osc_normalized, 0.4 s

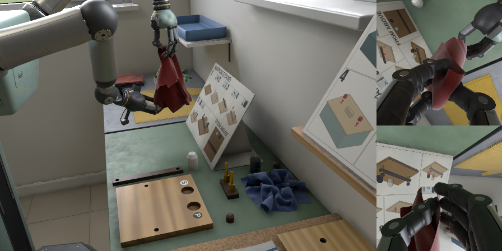R 517 168 159, 67 54 -50, -62 78 0, 0, tips 0 -10 147, 23 3 147, 0 7 149, -23 3 147. L 581 139 376, 4 -8 -100, -91 40 -7, 0, tips 0 5 144, 23 5 144, 0 -11 149, -23 4 144. Base. Camera 561 -1077 662, 6 90 -43, 99 -9 -6

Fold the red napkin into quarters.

[0.000, 0.000, 0.000, 0.000, 0.000, 0.000, 1.00, 0.000, 0.058, -0.039, 0.000, -0.022, -0.013, 0.000, -0.038, -0.018, 0.000, -0.030, -0.018, 0.000, 0.000, 0.000, 0.000, 0.000, 0.000, 0.99, 0.000, 0.000, 0.000, 0.000, 0.000, 0.000, 0.000, 0.000, 0.000, 0.000, 0.000, 0.000, 0.000, 0.000, 0.000]
